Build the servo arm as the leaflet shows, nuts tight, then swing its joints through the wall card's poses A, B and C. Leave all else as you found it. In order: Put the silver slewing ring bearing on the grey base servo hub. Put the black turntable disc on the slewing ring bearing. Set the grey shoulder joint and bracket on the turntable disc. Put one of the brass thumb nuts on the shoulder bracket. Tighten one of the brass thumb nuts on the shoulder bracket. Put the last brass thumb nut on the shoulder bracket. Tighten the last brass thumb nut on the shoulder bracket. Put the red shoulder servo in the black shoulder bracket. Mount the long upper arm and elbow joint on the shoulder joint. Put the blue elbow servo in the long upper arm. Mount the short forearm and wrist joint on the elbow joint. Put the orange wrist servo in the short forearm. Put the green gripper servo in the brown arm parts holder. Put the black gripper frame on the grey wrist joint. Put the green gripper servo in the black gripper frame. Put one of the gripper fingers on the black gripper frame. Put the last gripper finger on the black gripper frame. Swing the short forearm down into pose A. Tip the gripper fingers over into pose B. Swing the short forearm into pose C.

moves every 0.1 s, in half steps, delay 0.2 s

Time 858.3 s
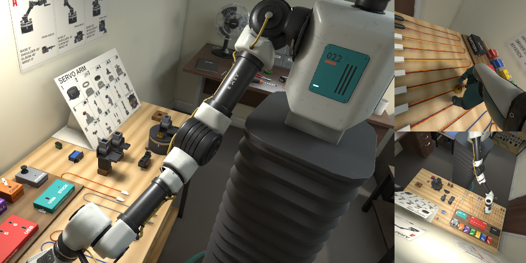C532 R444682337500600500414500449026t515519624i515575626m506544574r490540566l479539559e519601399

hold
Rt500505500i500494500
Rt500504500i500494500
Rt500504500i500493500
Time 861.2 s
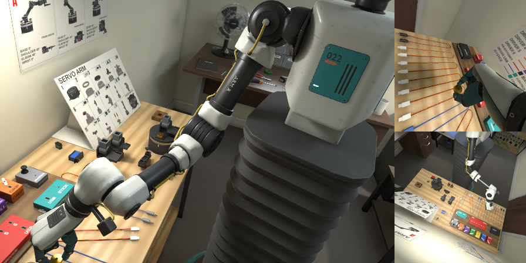C532 R450653351499600500416500446010t515528624i516562626m506545563r490543556l478541551e524610427

R526442574502496500500
R520454556
R513470532500498498500
R507484512500498498500
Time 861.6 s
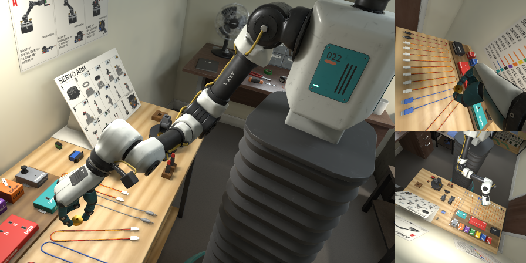C532 R456640368499600500418499443010t515528624i516562626m506545563r490543556l478541551e521608447

hold
hold
hold
hold
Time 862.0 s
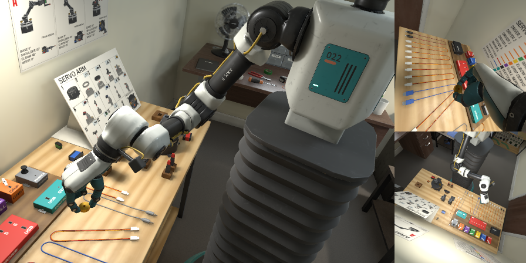C532 R457639370500600500418500443010t515528624i516562626m506545563r490543556l478541551e519607450

hold
R498498500
hold
hold
hold
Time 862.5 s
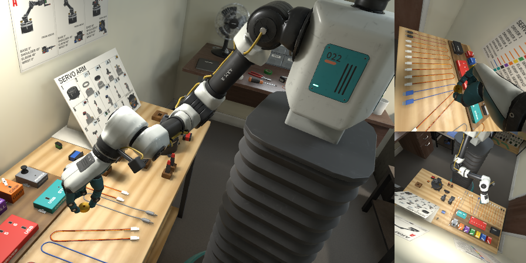C532 R456639370500600501418500443010t515528624i516562626m506545563r490543556l478541551e519607450

B499500498
B496499490
B491499479
B486498467
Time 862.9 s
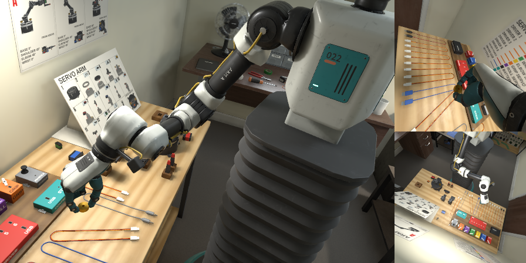C532 R456639372500600501417500444010t515528624i516562626m506545563r490543556l478541551e520607452

B481497456
R505494503 B477497446
B474497437
B471496430
